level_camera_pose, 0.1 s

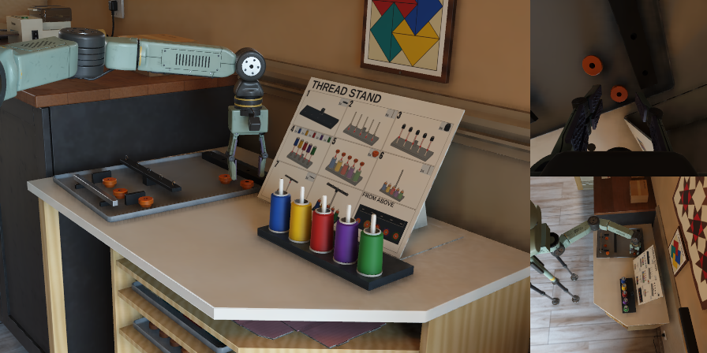R -30 488 1605, 0 100 0, 98 0 21, 54. Base. Camera 538, 1 30 95, 100 -2 0
R492622651500600500598500521054 B500500500

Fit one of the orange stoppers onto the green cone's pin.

R492623651500600500598500521054
